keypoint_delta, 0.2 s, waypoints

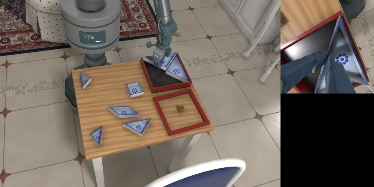R 189 960 876, 2 100 1, 49 -2 87, 2. Base. Camera 1007, 8 81 58, 100 -9 0

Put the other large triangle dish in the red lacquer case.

R501511501500499502495500494
